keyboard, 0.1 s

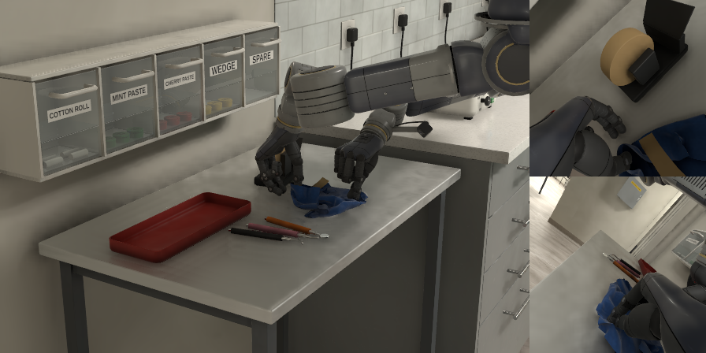R 184 570 1608, -22 92 -31, -53 -38 -75, 0, tips 9 50 123, 20 44 124, 6 46 65, -10 43 56, -22 42 51. L 46 555 1615, 26 95 -16, 80 -31 -51, 26, tips 15 -27 124, 23 -67 125, 7 -68 125, -10 -41 65, -22 -39 60. Base. Camera 1443, 0 31 95, 100 1 0

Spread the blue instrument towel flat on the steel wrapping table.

L> a6 f2 i2 j3
